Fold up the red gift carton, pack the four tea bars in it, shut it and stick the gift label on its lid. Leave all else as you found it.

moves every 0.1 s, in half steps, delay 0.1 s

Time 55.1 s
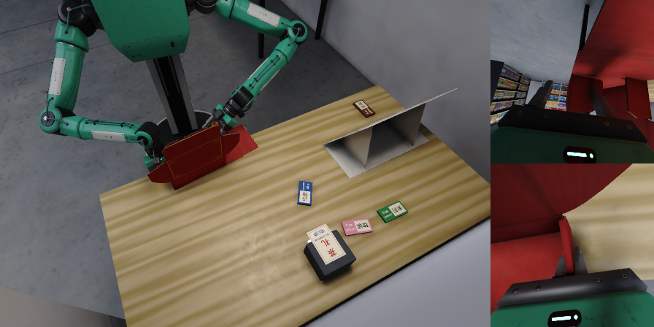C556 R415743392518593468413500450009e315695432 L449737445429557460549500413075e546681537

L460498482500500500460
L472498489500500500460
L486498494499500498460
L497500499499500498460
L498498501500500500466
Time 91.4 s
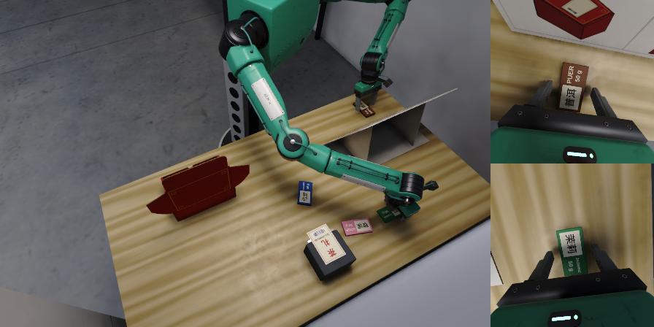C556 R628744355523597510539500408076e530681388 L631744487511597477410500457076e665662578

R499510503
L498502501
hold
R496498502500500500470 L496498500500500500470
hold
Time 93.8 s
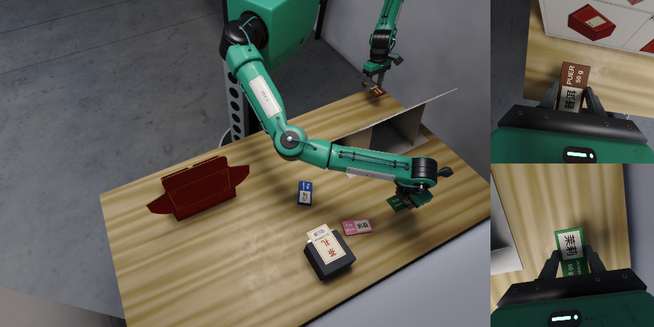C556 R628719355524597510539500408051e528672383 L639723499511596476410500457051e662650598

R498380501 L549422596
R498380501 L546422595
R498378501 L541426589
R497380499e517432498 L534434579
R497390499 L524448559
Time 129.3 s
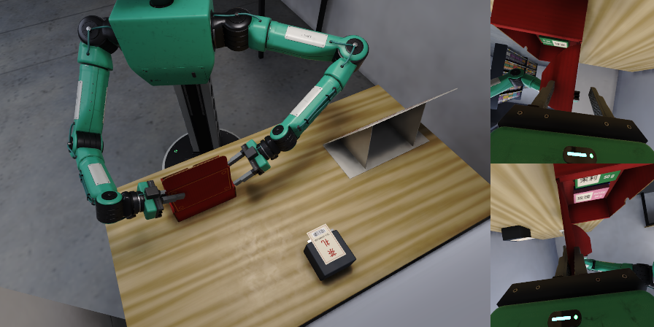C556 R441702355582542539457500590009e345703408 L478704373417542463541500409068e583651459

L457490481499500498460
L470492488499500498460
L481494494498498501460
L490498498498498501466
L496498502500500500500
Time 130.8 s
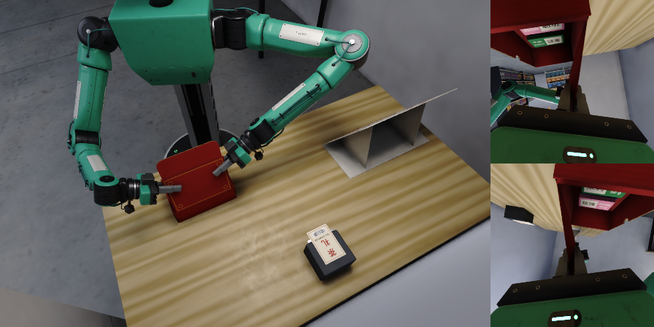C556 R437704363589540524460538583009e335712420 L464705377424539448538462416009e576635443

R488526544448500474500 L479528539445500478500e492560479
R491526536456500477500e492526544 L484526530453500481500e494566487
R493522528464500482500e491532555 L485522525462500485500e493560490
R496516520473500486500 L488518517473500491500e498548496
R498508514484500490500 L490510512482500495500e496534495
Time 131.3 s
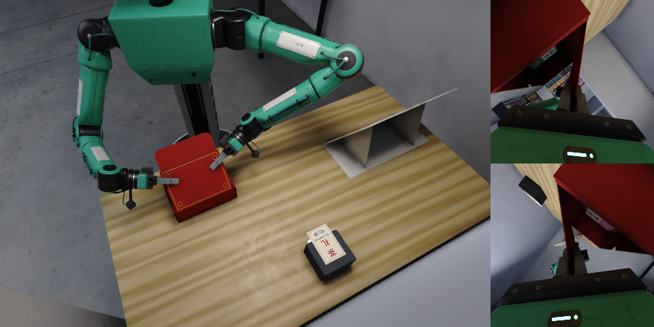C556 R433712372595529509472577558009e328723439 L461712386431528433526423441009e574645439

R502502508 L494504505490500498500
R503498505498500496500
hold
hold
R503496505499500498522
hold
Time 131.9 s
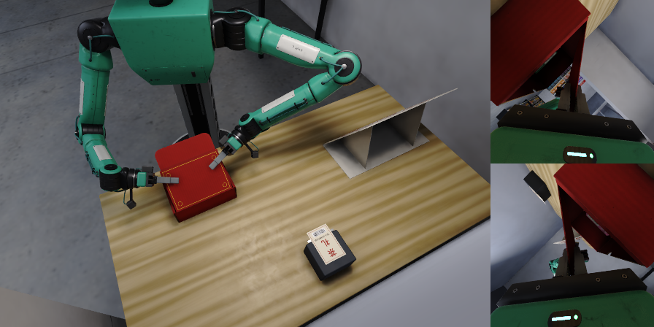C556 R432713373596526507474582552009e328726443 L460714387432526431523418447009e574649439

hold
hold
R493496499
R464490495 L496496502496500502500
R436486491
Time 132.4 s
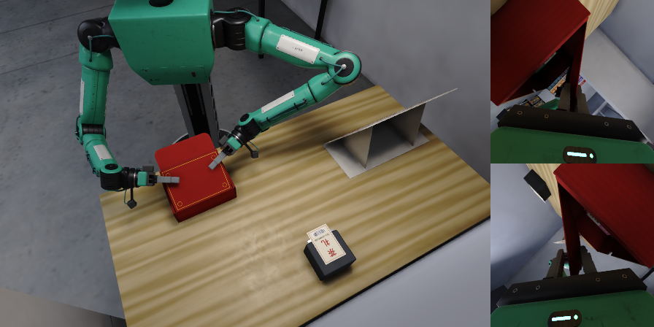C556 R432713373596526507475582551031e328726443 L460714387432526431523418447009e574649438

R421484489
R424480490498498501469
R442466495488490512500
R462450500476482525500
R482434504466476534500
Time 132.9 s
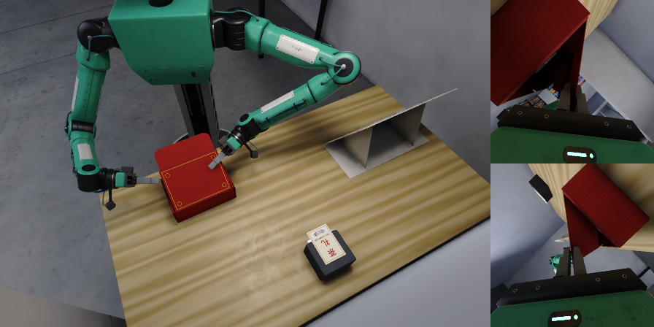C556 R416708371595529508471583548000e318721443 L460714387432525431523418447009e574649438

R499432512459472540500
R524448526459472540500
R546468540465474537500
R565484551467476534500
R574492555468476531500
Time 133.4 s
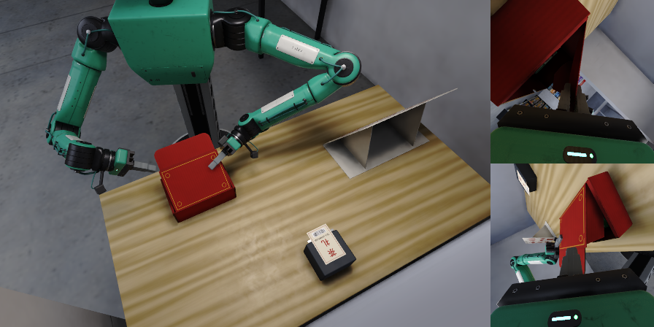C556 R418695375578561513437577510000e317706424 L460714387432525431523418447009e574649438

R577498558470476530500
R574496557470478530500
R574496557468478531500
R574494555468478531500
R573496554470478530500
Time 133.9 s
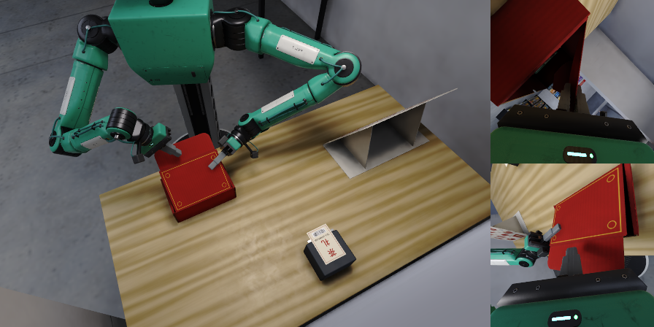C556 R438694390555583507420555476000e333697408 L460714387432525431523418447009e574649438

R566500553473482527500
R540512550477486518500
R513526545483492506500
R494540538486496498500 L496498502
R490550529487500495500
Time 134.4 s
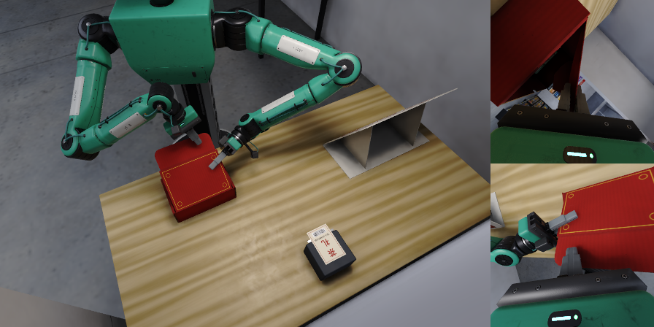C556 R452697403538592493417531454000e350690400 L460714387432525431523418448009e574650438

R493558521486500494500
R498562510485500492500
R503564496485498492500
R509560482485500492500
R515554466485500492500
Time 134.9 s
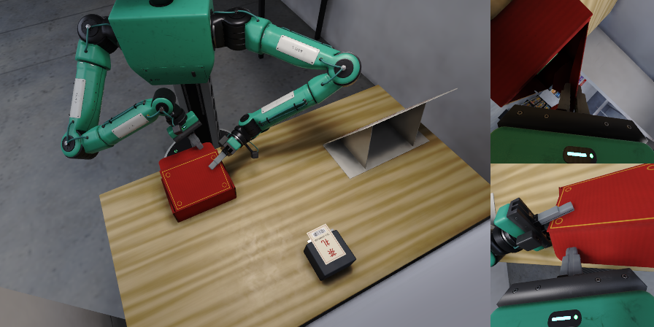C556 R451710405544588479418529450000e343698406 L460714387432525431522417448008e574650438

R517544461486500494500
R511528472491500495500
hold
R499502494
hold
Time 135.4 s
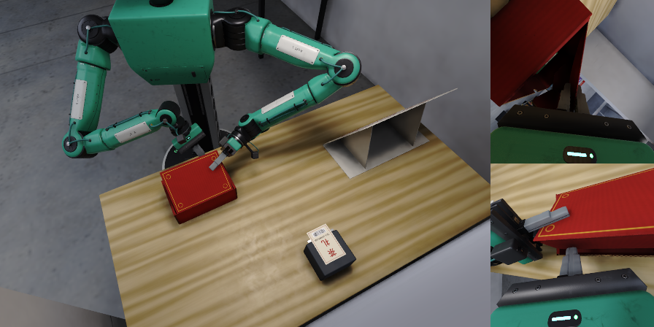C556 R454719399548583471420527447000e341703410 L460714386433525430523418448009e574649438

L494498510
R498506492500498500500 L492502511496502500500e502516504
R497512490 L491506513490504498500e501526506
R497514490497498499500 L492510515488504497500e499526503
R498512492 L491510518487504495500e499526503
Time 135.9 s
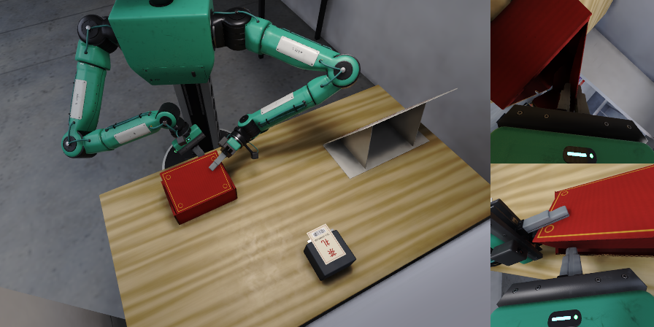C556 R454721399548584473421528446000e340703410 L460715386434523429521415452009e574652438

R497510495 L489512519487504495500e498532505
R499506494 L490512520487504495500e499532507
R499502494 L492512520488504497500e498528505
R499500494 L491510518490504498500e501524506
L492506515
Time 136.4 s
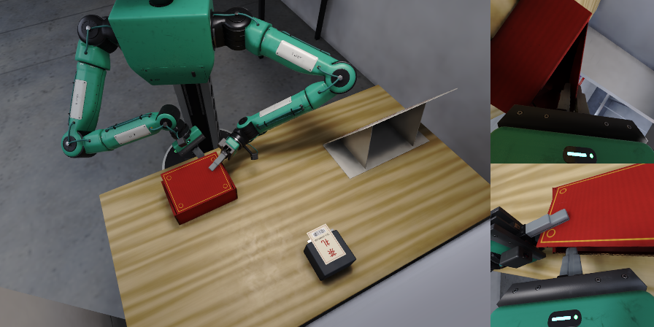C556 R454723400548583473421527445000e339703411 L460718387435518426516408464009e573659439

hold
hold
R499494494
R491480500500502500500
R480462505503502501500
R470456499507502505500
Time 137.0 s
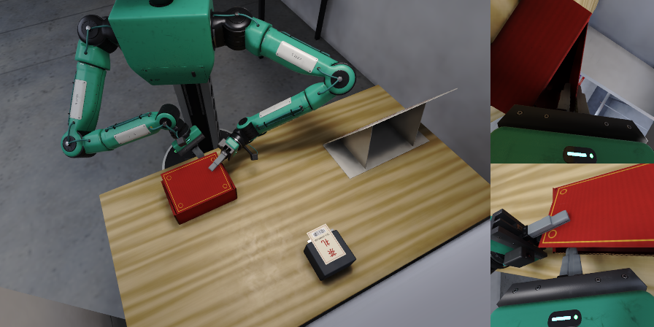C556 R453722400548584473421527445000e339703411 L459718388435517426516408465009e573660440

R463458487511500508500
R460460477514500511500
R459460475516500510500
R468468471513500509500
R479478466510500506500
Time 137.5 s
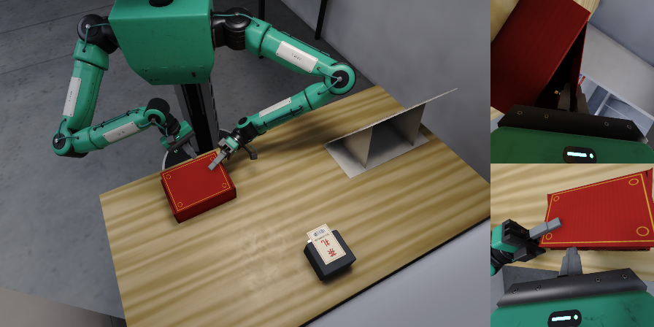C556 R444711397541589482419527448000e335695406 L459718389434518427516408464009e573660440

R497492457
R507504450 L497500504498500501517
R509516458
R505522473 L503498507
R501516488 L525494524500500500497e528502549
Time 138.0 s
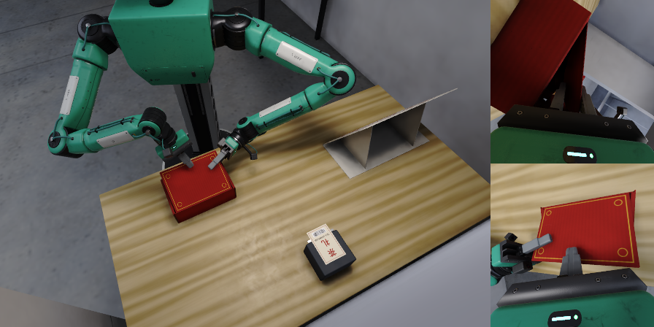C556 R444710386539591486418527449000e336692404 L459719389434517427516408464026e573660440

L551490540e547500593
R498502501 L568484545e554488616
R497504504 L572478538
R495516507 L572474529
R493530512 L567472523
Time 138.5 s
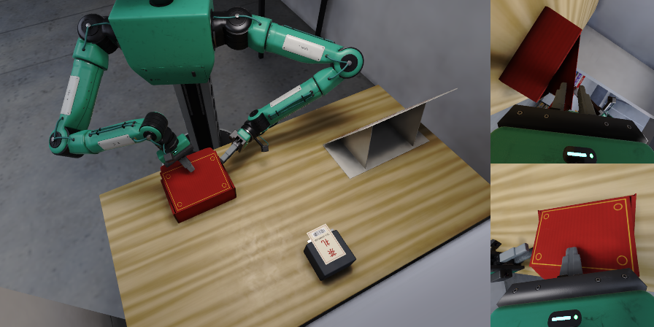C556 R444713384539591486418527449000e336693405 L472716397434517427516408464023e583658462

R493538512 L542482513500500500503
R493540512e491514513 L514492506
R494540510e490512512
R495538509
R496530506
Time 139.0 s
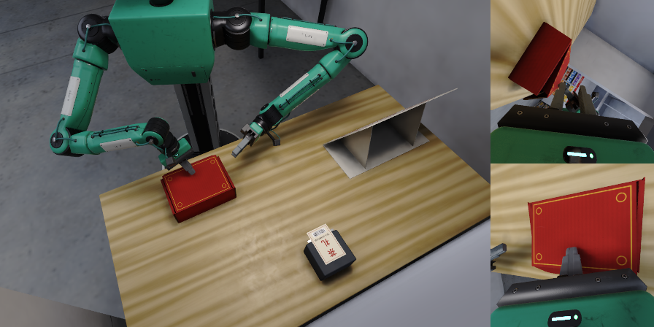C556 R443722386539591486418527449000e333697408 L481713400434517427516408464026e587652475

R498518505
hold
hold
R499510503
L498498501
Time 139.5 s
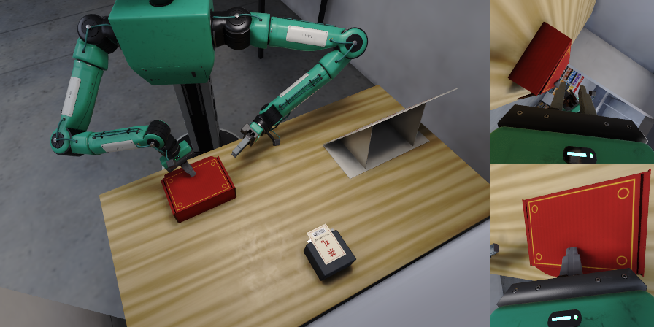C556 R443725387539591485418527449000e332698409 L481713401434517427516408464026e587652475

hold
hold
hold
hold
L500496500
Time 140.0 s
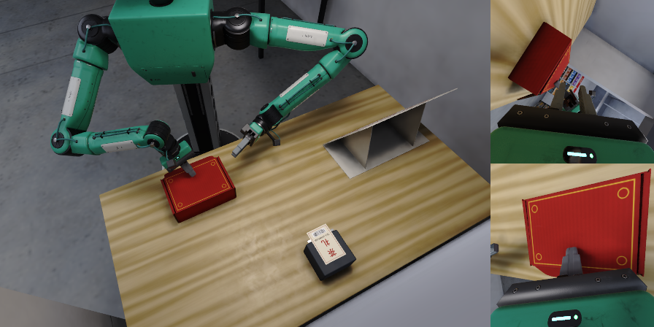C556 R443725387539591485418527449000e333698409 L481713400434517427516408464026e587652475

hold
hold
hold
R497502504 L498498501500500500526
R497494504501502502500
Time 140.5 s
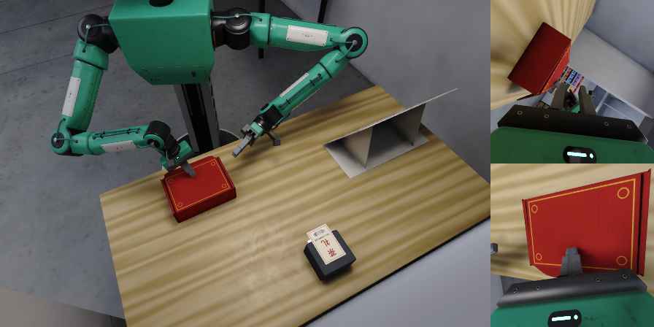C556 R443725387539591485418527449000e333698409 L481712400434517427516408464026e587652476

R496480502
R499466498 L496498502
R501454493 L495500498506500504500
R504450489 L490504494512500505500
R507450483 L488504490514500506500
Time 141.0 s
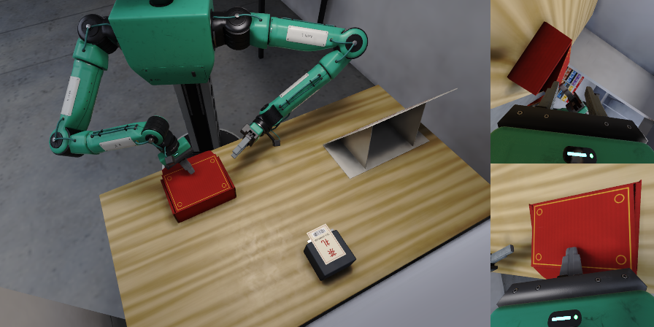C556 R443718386538591485418526450000e334696407 L481713400434518427517409462052e587652475

R508452480 L488504490514498506500
R510456480 L488502490517498507500
R508464480 L488502493517498507500
R507472483 L489504492514498506500
R505480487 L489504492514498506500
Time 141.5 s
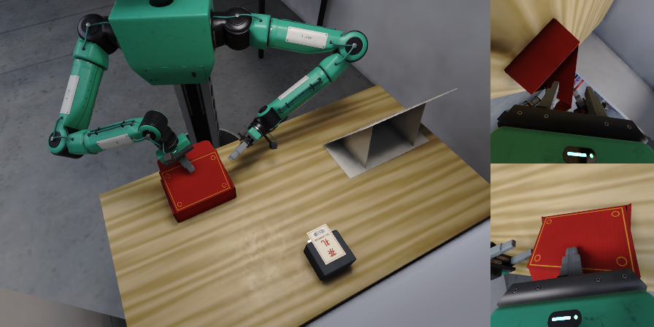C556 R445707380538591486418527450000e338690402 L478714397433524430524417450052e586653472

R503488492 L488504490516500506500
R500492496 L489502492514500506500
L491500495509500505500
hold
hold
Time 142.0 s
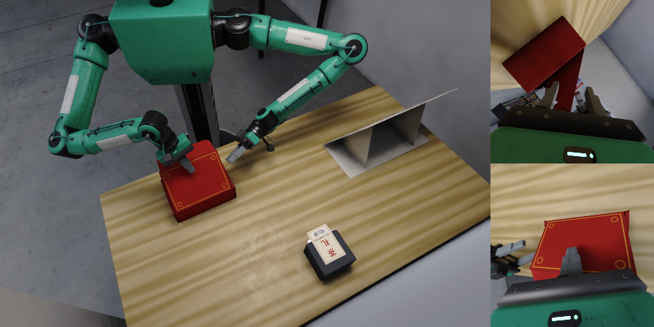C556 R446705378538591485418527450000e340688401 L476715394432527432528424441052e585653468

hold
hold
hold
R497498504 L499500503
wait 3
R467502478495504509500
R433506455488508517500
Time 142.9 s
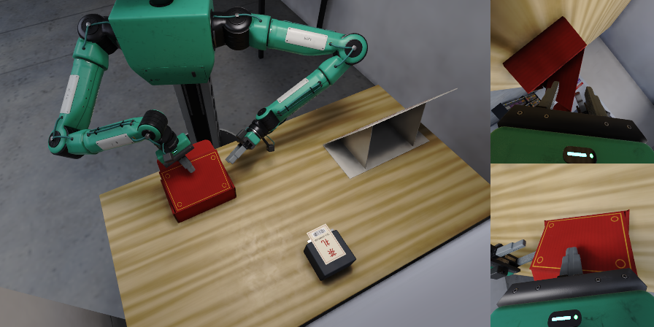C556 R446705379538591485418527450000e340688401 L476715395432528432528424441052e585653468

R410506435483512524500
R402508432480512528500 L496500502499500498496
R404510444487508520500e444470509 L489504501494500496500
R414516469 L482506500487500495500
R441526498 L471504496489500496500
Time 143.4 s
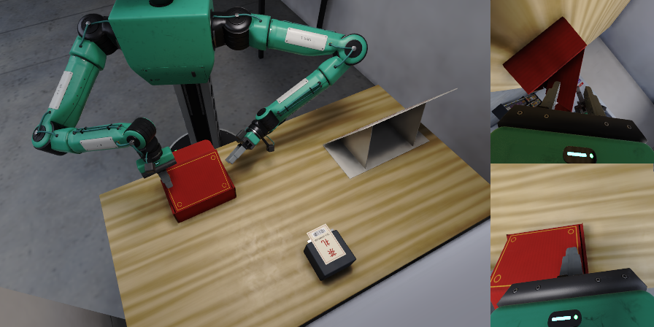C556 R426708364519594471411505455000e328681401 L476716394432527432527423442048e585654467

R474534519 L467502492496500497497
R498526523 L465500488e481508447
R506514517 L464500486500500500491
R504504509 L463496483
L464492482500500500488
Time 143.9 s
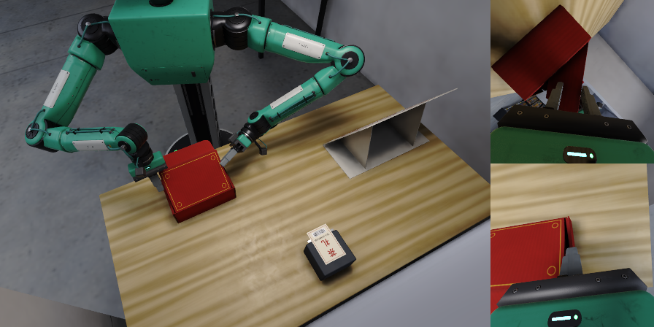C556 R419714365519594471411504455000e321684406 L468717391433525430526420446036e581657456

L469488482
L472488483500500500490
L477488485
L480490487500500500493
L489492492500500500486
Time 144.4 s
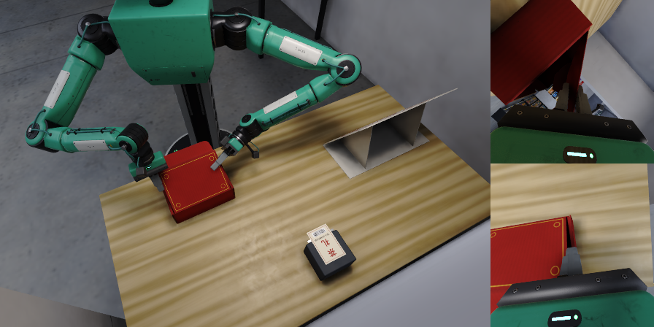C556 R419714366519594471411504455000e321684406 L461715386433526430526420446014e577658447

L493492495
hold
L496494495498498501500
hold
hold
R496472506503498496500
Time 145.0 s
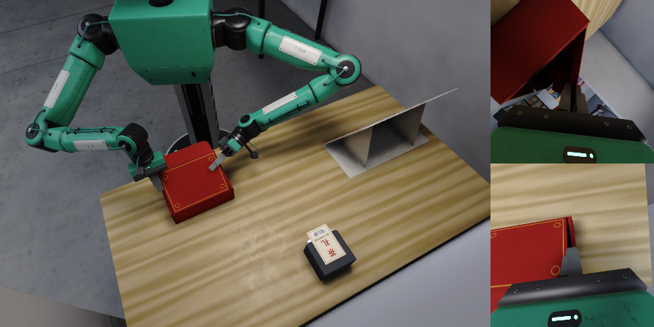C556 R418714365518594470410503456000e321684406 L460714386433527431525420445008e577657445

R494444510505496493500
R506426526506494486500
R525430548509492482500
R547444573509492482500
R566460590509490482500
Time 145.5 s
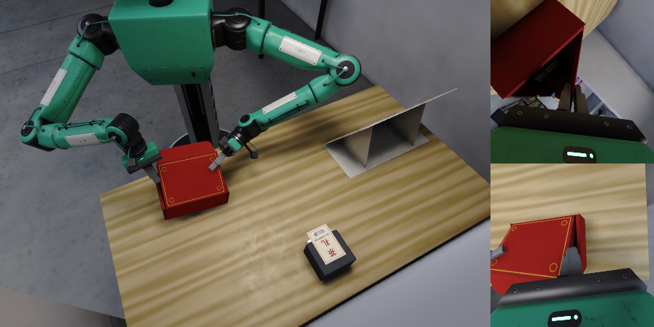C556 R418702369525594475412511454000e320681405 L461712385433523429527419448008e577658446

R584478599509490482500e546516484
R594496601509490482500
R589512592506492486500
R575514581505494488500
R570518580505496491500
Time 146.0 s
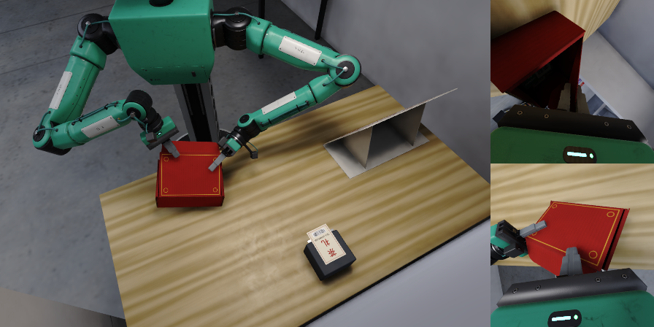C556 R435698391536591482416523451000e331684402 L460714385433527430524419446009e576657444

R564522573503496492500
R541536549500498491500
R520550523497498493500
R509558500490500494500 L497500504501500502500
R510558484485500492500
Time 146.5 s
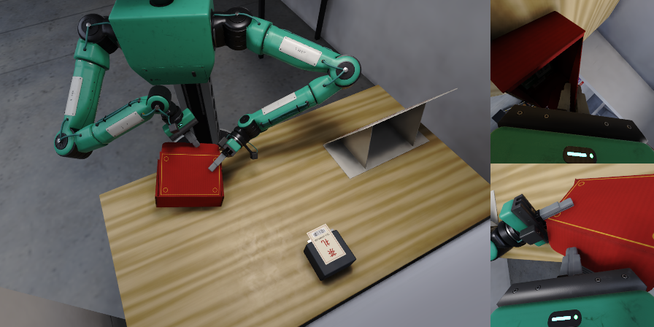C556 R449706406542589484419529449000e341693403 L460713385433526430525419447008e576657444

R516552468482500491500
R517542458482500491500
R513526467488500495500
L495494507
hold
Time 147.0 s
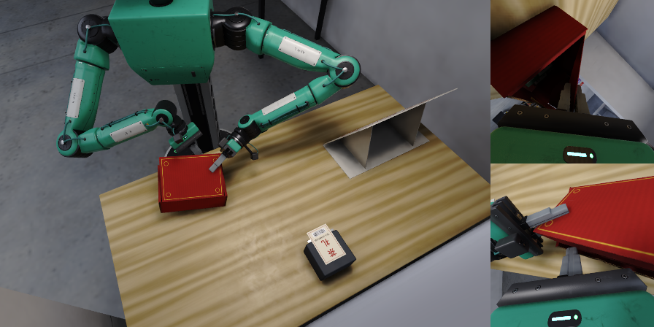C556 R452717399548583472421528445000e338700408 L460714384434526429524418448008e576657444

hold
R498504496500500496500 L488494508504502503500
R495506498501500493500 L484494508505502497500
R488508499503500488500 L477496507505502493500
R486510498504500485500 L473498509505502491500
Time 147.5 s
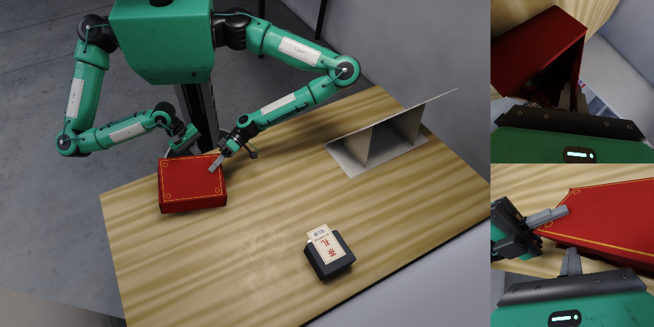C556 R452718399551582473422530445000e336700410 L459714384435529430521418446008e576656443

R484510499502500486500 L473498509505502491500
R486506498500500487500 L478496509505502493500
R490504498502500490500 L482496509504502498500
R495504498502500495500 L486496509503502501500
hold
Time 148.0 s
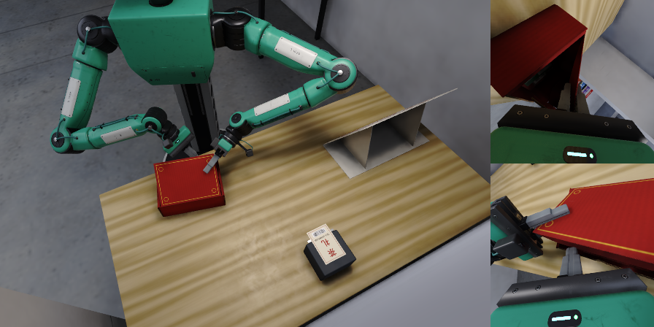C556 R448719399560576475426540446000e327703416 L455715384439538430513418445008e571653434

L493494508
hold
hold
R501504497500504500500 L494496510498502505500
R500506500499506503500 L492500511493502503500
R501508502500508504500 L493504512490502503500
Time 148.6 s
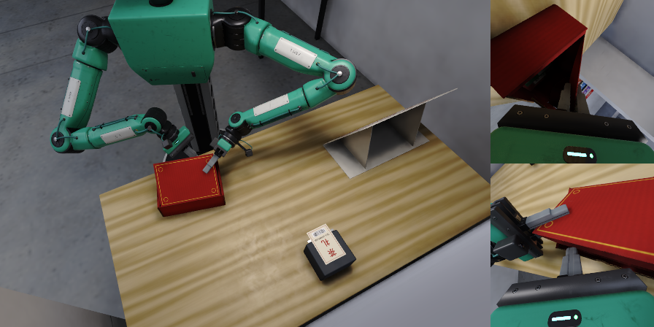C556 R448720399560576474425540447000e326704417 L455716384439537430512417446008e570653433

R501508502498510505500e514502493 L494508514487502502500
R501508502498510505500 L494510514485502501500
R498504501498510505500 L493512512487502500500
R498500501498510505500 L493512512488502499500
R500500500497508504500 L493512512489502501500e492516493
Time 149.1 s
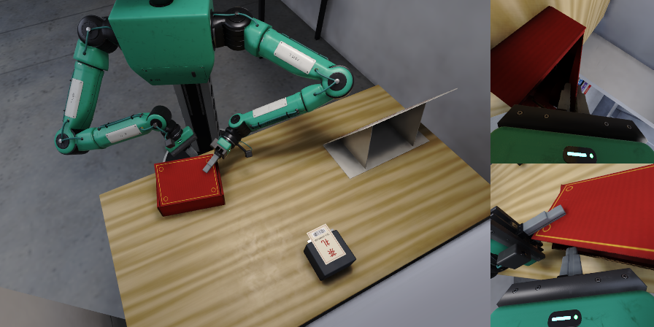C556 R448723400553579470419536454000e330705416 L455718386440529425510410457008e570659434

Le496510497
hold
hold
hold
R497494504 L496504506499502503500
R495494512 L497506508496502502500
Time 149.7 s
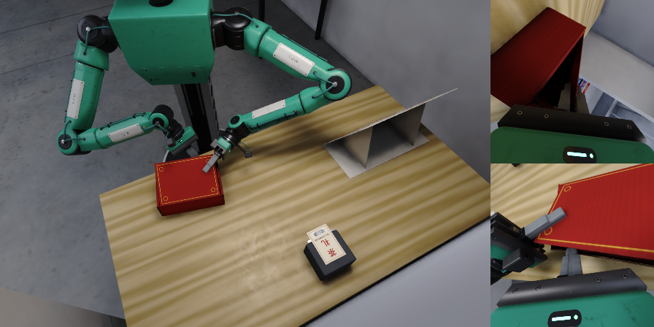C556 R448724400551580468418535455000e331706416 L454719386440526424510408461008e569661433

R491494522 L497508508496502500500
R486488527501502502500 L495508509496502500500
R474472515508506507500 L496508506496502502500
R463456498514512515500 L498506505497500504500
R459448489519514520500 L499504503499500503500
